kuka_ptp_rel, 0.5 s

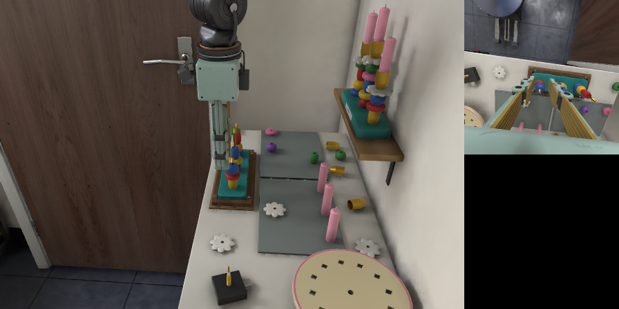R joints -39 44 105 0 30 39, 627 477 126, 1 0 -100, 0 100 0, 41. Torso joints 158. Base. Camera 711 -254 599, -7 84 -54, 100 8 -1

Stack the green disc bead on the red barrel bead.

PTP_REL {A1 -2.63, A2 1.72, A3 -9.40, A4 8.72, A5 10.70, A6 4.87}
GRIP(56.2)
